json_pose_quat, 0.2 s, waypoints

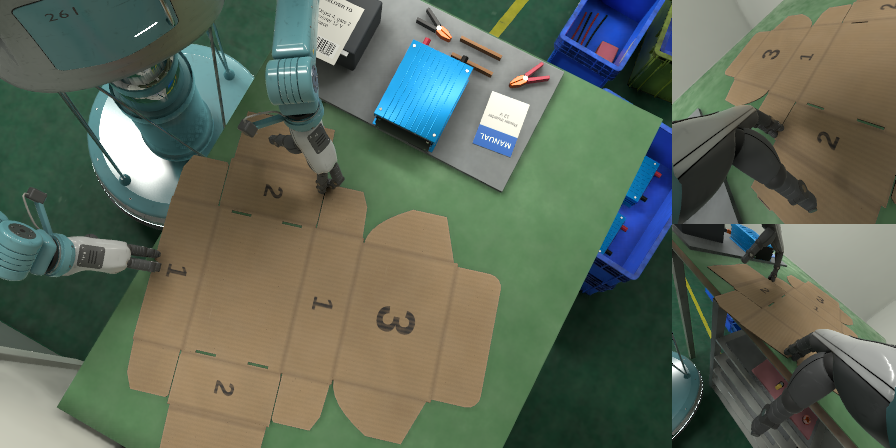R 379 -141 20, -18 8 -98, 56 83 -4, 96, tips 15 -12 123, 21 106 124, 1 109 125. L 362 194 34, -19 -27 -94, -86 -41 30, 96, tips 15 12 123, 21 -106 124, 3 -105 125. Base. Camera 754 96 1408, -19 8 -98, 40 92 0
{"right": {"position": [0.379, -0.141, 0.020], "rotation": [0.099, -0.292, -0.951, -0.010], "gripper": 0.096, "thumb": [0.015, -0.012, 0.123], "index": [0.021, 0.106, 0.124], "middle": [0.001, 0.109, 0.125]}, "left": {"position": [0.362, 0.194, 0.034], "rotation": [0.170, 0.841, -0.514, -0.010], "gripper": 0.096, "thumb": [0.015, 0.012, 0.123], "index": [0.021, -0.106, 0.124], "middle": [0.003, -0.105, 0.125]}, "base": [0.000, 0.000, 0.000]}

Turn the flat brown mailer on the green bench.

{"right": {"position": [0.284, -0.130, 0.017], "rotation": [0.110, -0.233, -0.966, 0.000], "middle": [0.007, 0.109, 0.125]}, "left": {"position": [0.379, 0.195, 0.032], "rotation": [0.176, 0.774, -0.608, -0.031], "middle": [0.007, -0.107, 0.125]}}
